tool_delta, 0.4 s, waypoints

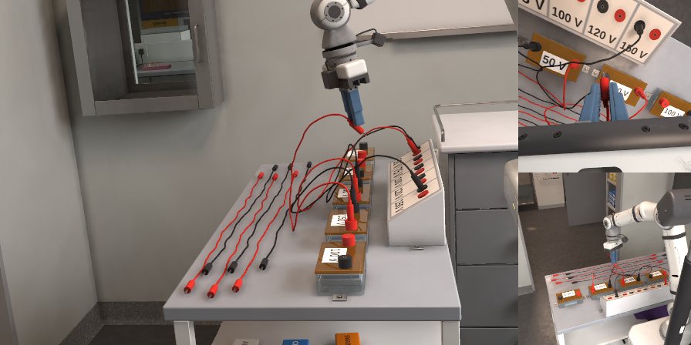R 176 275 1460, 18 98 0, 33 -6 -94, 11. Camera 516, -2 25 97, 100 9 0

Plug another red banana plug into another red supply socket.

R547586518496481523489
